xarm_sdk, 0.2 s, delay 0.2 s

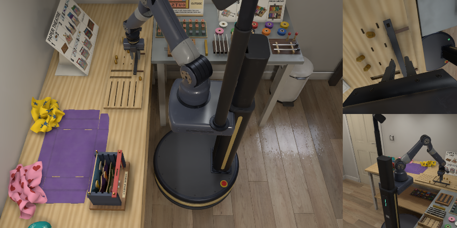R 398 -326 65, 0 1 -100, -100 -6 0, 28. Base. Camera 104 876 1293, 4 -56 -83, -100 -7 0
arm.set_servo_cartesian([398.1, -326.4, 64.5, -179.8, 0.6, -86.8])
arm.set_gripper_position(215)
base.move(0.0, 0.0, 0.0)

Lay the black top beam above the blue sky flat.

arm.set_servo_cartesian([399.0, -327.9, 52.0, -179.7, 0.2, -86.8])
base.move(0.1, -0.2, 0.0)
